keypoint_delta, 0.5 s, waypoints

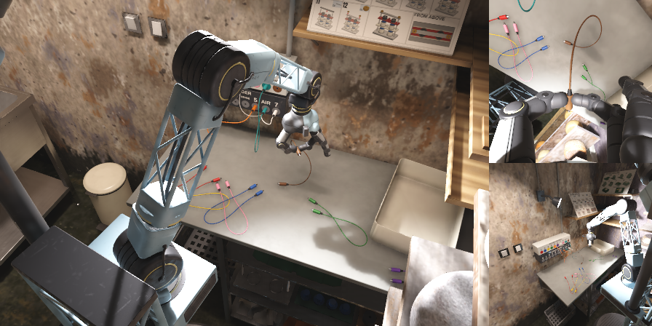R 168 945 976, 2 100 0, 98 -2 19, 4, tips 0 -16 157, 30 95 176, 0 11 159, -30 94 176. Base. Camera 1239, -1 72 70, 100 2 0

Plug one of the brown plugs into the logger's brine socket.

R497463492504497470480501492t500518489i500500500m500472481r500499500 B500500500
